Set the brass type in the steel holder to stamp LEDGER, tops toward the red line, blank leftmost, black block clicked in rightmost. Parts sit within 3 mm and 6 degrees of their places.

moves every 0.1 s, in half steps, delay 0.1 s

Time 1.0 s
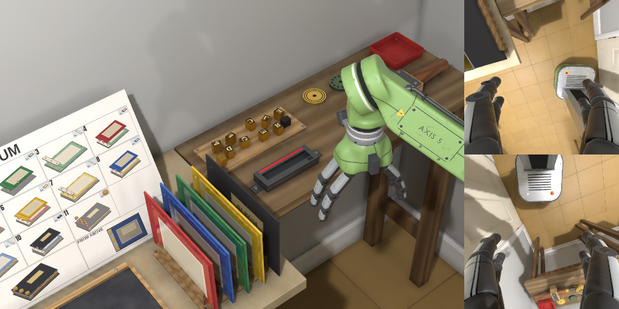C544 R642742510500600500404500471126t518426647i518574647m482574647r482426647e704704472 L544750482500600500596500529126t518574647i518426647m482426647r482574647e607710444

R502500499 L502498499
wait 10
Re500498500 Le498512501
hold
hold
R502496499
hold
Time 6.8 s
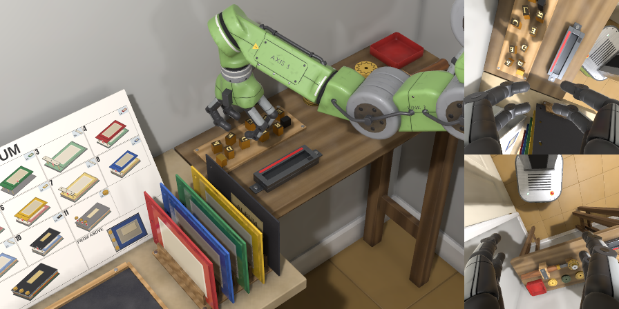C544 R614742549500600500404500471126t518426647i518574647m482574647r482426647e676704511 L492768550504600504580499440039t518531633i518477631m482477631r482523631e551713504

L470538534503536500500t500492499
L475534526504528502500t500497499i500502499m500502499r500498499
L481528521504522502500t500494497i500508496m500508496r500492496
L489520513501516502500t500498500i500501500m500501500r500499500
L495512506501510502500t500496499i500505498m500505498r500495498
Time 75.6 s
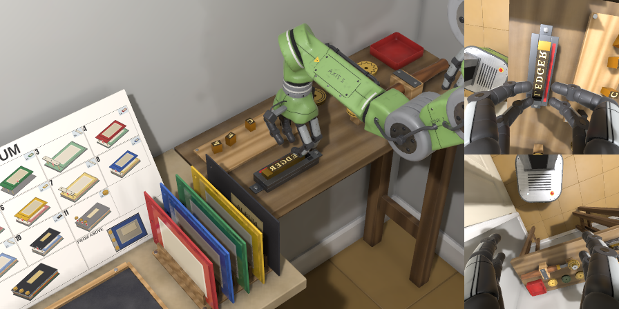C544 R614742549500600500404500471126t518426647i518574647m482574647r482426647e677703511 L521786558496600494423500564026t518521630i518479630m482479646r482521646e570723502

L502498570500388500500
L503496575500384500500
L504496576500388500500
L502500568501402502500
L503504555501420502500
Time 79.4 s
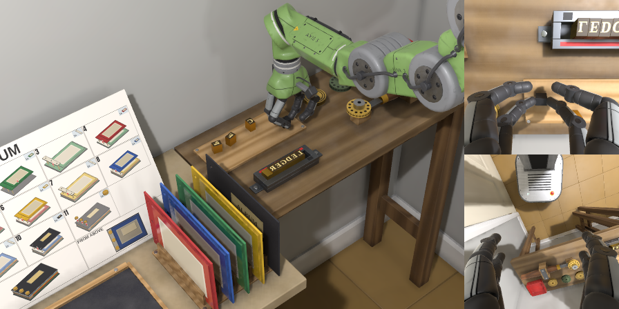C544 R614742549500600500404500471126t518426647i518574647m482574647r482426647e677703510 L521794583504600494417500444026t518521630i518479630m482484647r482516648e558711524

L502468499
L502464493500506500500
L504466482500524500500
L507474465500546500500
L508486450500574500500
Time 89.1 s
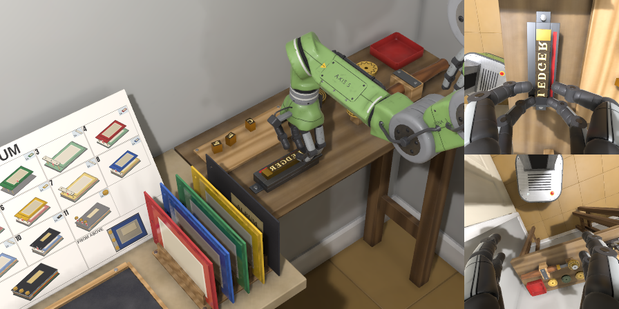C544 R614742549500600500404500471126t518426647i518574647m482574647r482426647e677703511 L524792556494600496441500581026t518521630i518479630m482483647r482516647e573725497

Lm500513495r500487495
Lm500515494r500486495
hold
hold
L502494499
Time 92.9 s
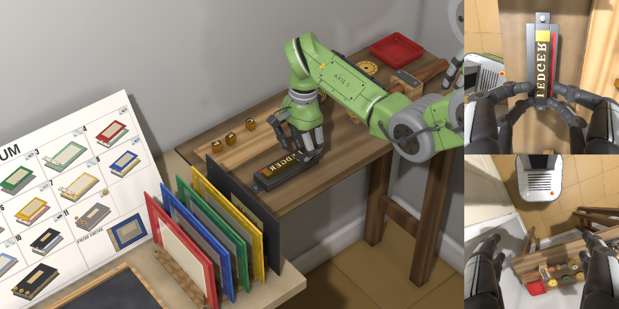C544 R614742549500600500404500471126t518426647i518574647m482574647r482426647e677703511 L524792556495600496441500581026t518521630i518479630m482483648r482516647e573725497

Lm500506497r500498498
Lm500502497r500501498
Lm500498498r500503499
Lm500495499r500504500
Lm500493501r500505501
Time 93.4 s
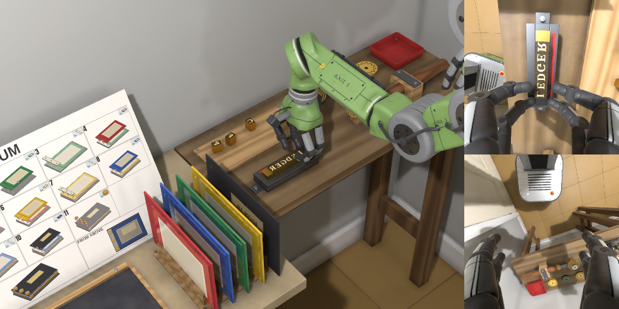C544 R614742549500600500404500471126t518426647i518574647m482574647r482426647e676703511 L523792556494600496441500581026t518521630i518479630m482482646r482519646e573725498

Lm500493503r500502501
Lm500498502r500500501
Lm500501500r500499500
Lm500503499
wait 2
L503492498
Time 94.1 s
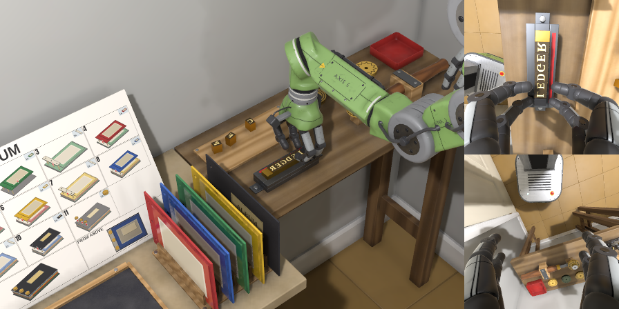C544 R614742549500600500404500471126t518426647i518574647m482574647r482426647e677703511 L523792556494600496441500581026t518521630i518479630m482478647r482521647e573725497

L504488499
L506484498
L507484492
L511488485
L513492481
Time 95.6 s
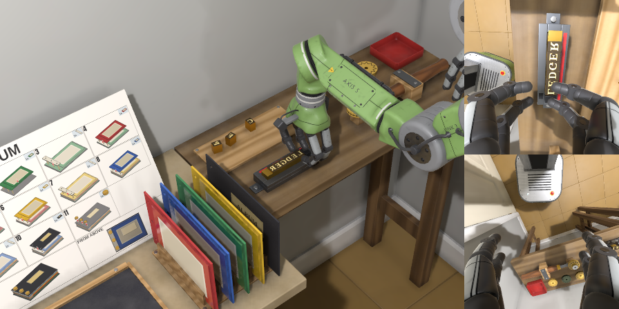C544 R614742549500600500404500471126t518426647i518574647m482574647r482426647e676703511 L527791553494600498441498581026t518521630i518479630m482478647r482519644e577726493

L504510492r500502503
L504500492r500501503
L502494496
L500492500r500501503
L494492509r500503502
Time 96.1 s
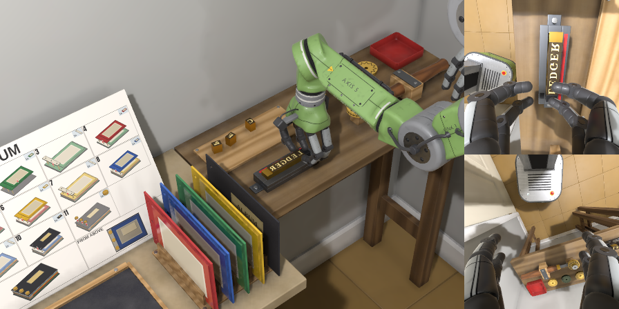C544 R614742549500600500404500471126t518426647i518574647m482574647r482426647e676703511 L527790552495600496441500581026t518521630i518479630m482478647r482520647e576725493

L489494518
L487498519r500501499
L491504514
L496508508r500499499
L498512501r500499499
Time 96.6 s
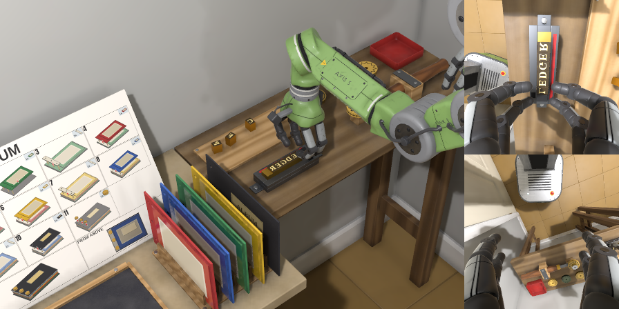C544 R614742549500600500404500471126t518426647i518574647m482574647r482426647e677703511 L524790557495600496441500581026t518521630i518479630m482478647r482522647e573724497

L502512499
L503508498
L502502499
hold
hold
hold
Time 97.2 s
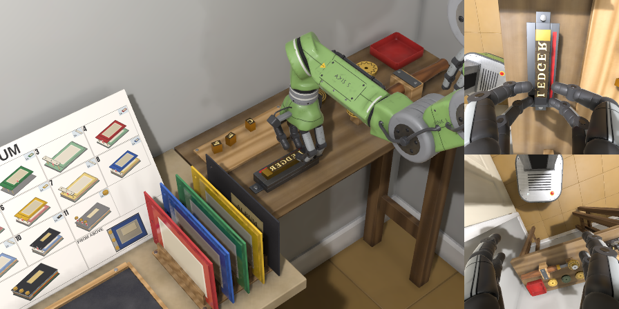C544 R614742549500600500404500471126t518426647i518574647m482574647r482426647e677703511 L524792556494600496441500581026t518521630i518479630m482478647r482521647e573725497

Lm500507500r500494500
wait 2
Lm500506499r500497500
Lm500508498r500495500
Lm500510497r500493499
Lm500512495r500492498
Lm500513495r500490497
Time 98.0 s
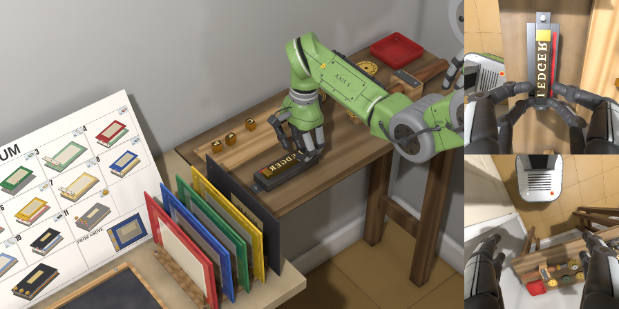C544 R614742549500600500404500471126t518426647i518574647m482574647r482426647e677703511 L524792556494600496441500581026t518521630i518479630m482484647r482516647e573725497

Lm500514494r500489495
Lm500515494
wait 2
L502494499
L502492499
L500490500
hold
L503490500
hold
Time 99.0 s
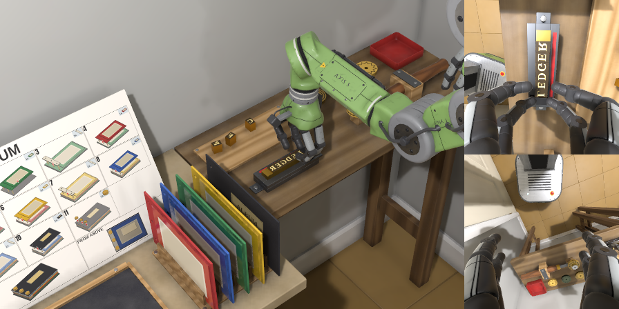C544 R614742549500600500404500471126t518426647i518574647m482574647r482426647e677703511 L524792556494600495441501581026t518521630i518479630m482484647r482516647e574725497

hold
Lm500500501r500502501
L502502499m500496501r500505502
Lm500494502r500508503
Lt500511507i500483510m500479498r500518499
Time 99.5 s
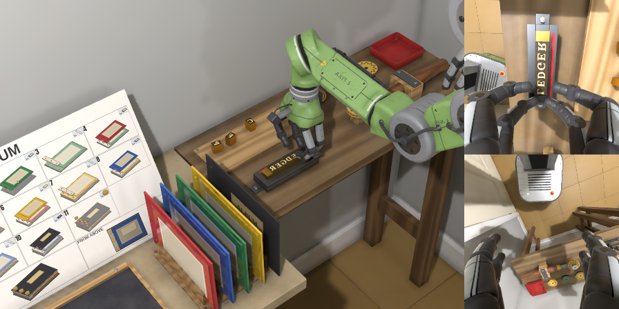C544 R614742549500600500404500471126t518426647i518574647m482574647r482426647e676703511 L524791557494600496441500581026t518521630i518479630m482486646r482516647e573724497

L502500496t500520515i500477516m500461498r500528499
L502498496t500520514m500463497
L503488498m500483500r500516500
L503480498t500505503m500499501
L503468498t500502501m500505502
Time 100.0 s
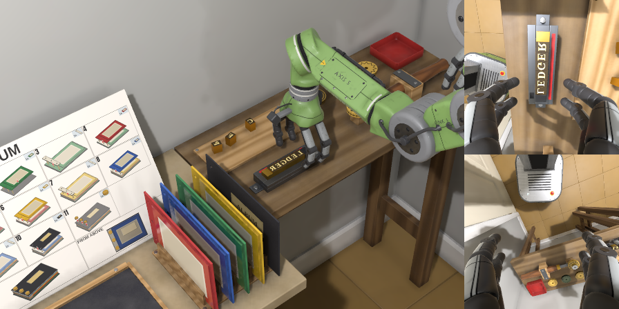C544 R614742549500600500404500471126t518426647i518574647m482574647r482426647e677703511 L524789556494600496441500581072t518543646i518456646m482451645r482543646e574724497

L504458495m500504501
L507448490
L511442485
L515438479
L518440477
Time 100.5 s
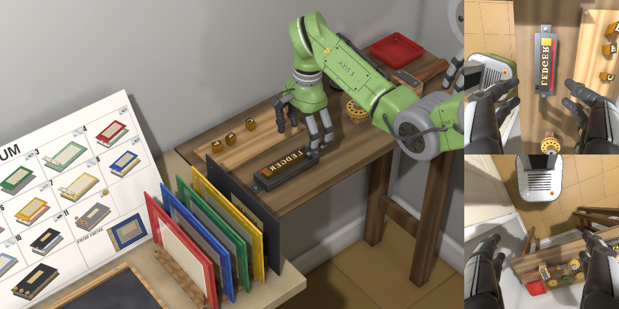C544 R614742549500600500404500471126t518426647i518574647m482574647r482426647e677703511 L526776554494600496441500581072t518544647i518456646m482455646r482544647e576721494

L518444474
L520450473
L520458473
L520466473
L518474477
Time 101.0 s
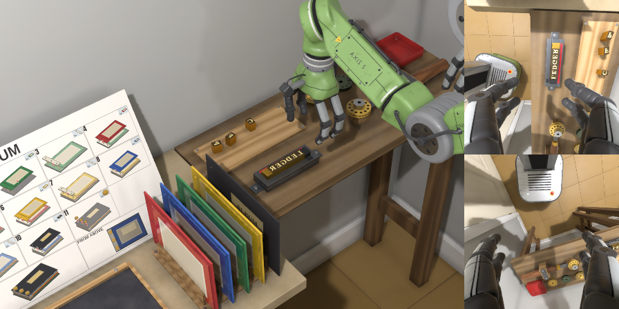C544 R614742549500600500404500471126t518426647i518574647m482574647r482426647e676703511 L531764547494600496441500581072t518544647i518456646m482455646r482544647e579718489

L515480479
L511488485
L507494490
hold
hold
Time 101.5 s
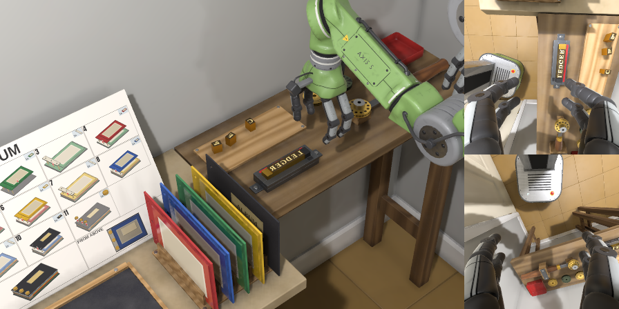C544 R614742549500600500404500471126t518426647i518574647m482574647r482426647e676703511 L533761544494600496441500581072t518544647i518456646m482455646r482544647e581717487

hold
L502498499
hold
hold
hold
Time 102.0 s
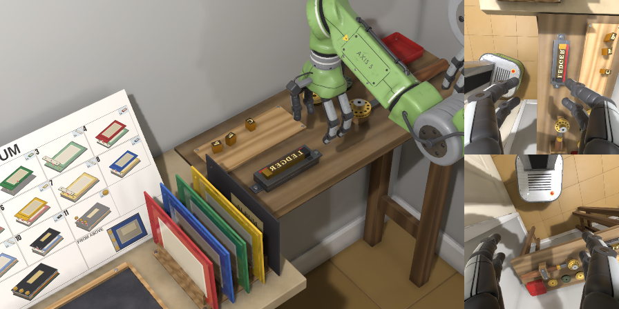C544 R614742549500600500404500471126t518426647i518574647m482574647r482426647e676703511 L533761544494600496441500581072t518544647i518456646m482455646r482544647e581717487

hold
hold
hold
hold
hold
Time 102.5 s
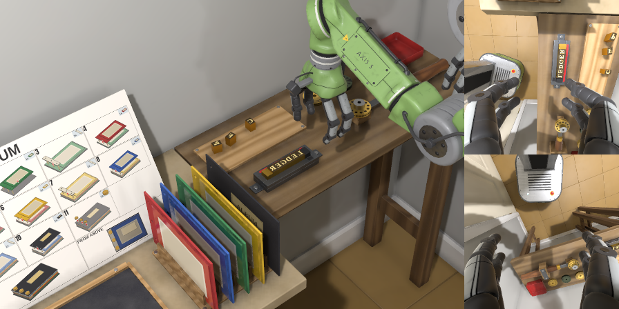C544 R614742549500600500404500471126t518426647i518574647m482574647r482426647e676703511 L533761544494600496441500581072t518544647i518456646m482455646r482544647e581717487

done
